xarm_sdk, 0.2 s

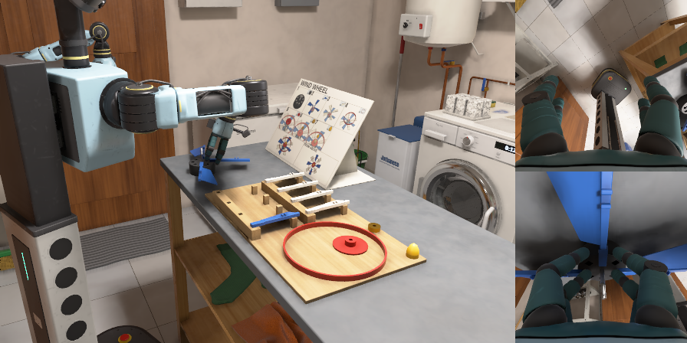R 452 -46 53, -29 21 -93, -68 -73 4, 30, tips 19 -23 131, 19 23 131, -19 23 131, -19 -23 131. L 349 402 216, 0 0 -100, 57 -82 0, 112, tips 19 66 131, 19 -66 131, -19 -66 131, -19 66 131. Base. Camera -475 -1073 553, 69 62 -37, 67 -75 0
right.set_servo_cartesian([452.4, -46.3, 52.5, 177.5, 20.8, -43.9])
right.set_gripper_position(232)
right.move_thumb(18.5, -23.2, 130.6)
right.move_index(18.6, 23.4, 131.0)
right.move_middle(-18.6, 22.9, 130.8)
right.move_ring(-18.6, -22.7, 130.8)
left.set_servo_cartesian([348.7, 402.1, 215.9, -179.9, 0.0, 34.9])
left.set_gripper_position(850)
left.move_thumb(18.6, 66.1, 131.1)
left.move_index(18.6, -66.1, 131.0)
left.move_middle(-18.6, -66.1, 131.0)
left.move_ring(-18.6, 66.1, 131.0)
base.move(0.0, 0.0, 0.0)

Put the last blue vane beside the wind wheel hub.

right.set_servo_cartesian([452.0, -46.8, 54.5, 177.5, 20.8, -43.9])
right.move_thumb(18.5, -23.1, 130.6)
right.move_index(18.6, 23.5, 131.1)
right.move_middle(-18.6, 22.4, 130.7)
right.move_ring(-18.6, -22.6, 130.7)
left.set_servo_cartesian([348.7, 402.0, 215.9, -179.9, 0.0, 34.9])
base.move(0.1, 0.0, 0.0)
